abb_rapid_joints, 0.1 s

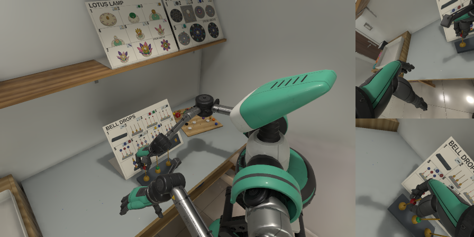R joints 97 17 -94 93 51 -86 92, 557 26 108, 1 1 -100, 98 -22 1, 13, tips 15 32 124, 24 58 125, 6 61 125, -10 43 56, -22 41 51. L joints 51 98 -25 136 81 -71 45, 415 299 231, -1 0 -100, -100 0 1, 96, tips 15 12 123, 21 -106 124, 4 -106 125, -13 -107 122, -28 -104 102. Torso joints 220. Base. Camera 180 654 883, 26 -78 -56, -95 -31 0
T_ROB_R: MoveAbsJ [97.3,16.8,-93.6,92.6,50.9,-85.7,91.8], vmax, fine, tool0;
T_ROB_R: g_MoveTo 12.6;
T_ROB_R: Set_thumb [15.3,32.0,124.2];
T_ROB_R: Set_index [23.7,58.2,125.2];
T_ROB_R: Set_middle [6.0,61.0,125.2];
T_ROB_R: Set_ring [-10.3,42.8,55.9];
T_ROB_R: Set_little [-21.7,41.5,51.1];
T_ROB_L: MoveAbsJ [51.3,98.1,-25.2,136.1,81.4,-71.0,45.2], vmax, fine, tool0;
T_ROB_L: g_MoveTo 96.0;
T_ROB_L: Set_thumb [15.1,12.0,123.1];
T_ROB_L: Set_index [21.1,-105.7,124.2];
T_ROB_L: Set_middle [4.0,-106.2,125.3];
T_ROB_L: Set_ring [-12.5,-106.9,121.6];
T_ROB_L: Set_little [-28.1,-104.4,102.2];
Set_torso [219.6];
Set_base [0.0,0.0,0.0];

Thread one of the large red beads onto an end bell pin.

T_ROB_R: MoveAbsJ [94.8,16.1,-96.8,91.5,47.9,-82.8,94.0], vmax, fine, tool0;
T_ROB_R: g_MoveTo 0.6;
T_ROB_R: Set_thumb [16.2,42.9,121.2];
T_ROB_R: Set_index [22.9,53.6,124.1];
T_ROB_R: Set_middle [5.7,55.8,123.1];
T_ROB_R: Set_ring [-10.5,42.5,56.0];
T_ROB_R: Set_little [-21.0,40.6,51.8];
T_ROB_L: MoveAbsJ [50.9,98.1,-25.6,136.2,81.0,-70.6,45.3], vmax, fine, tool0;
Set_torso [222.1];
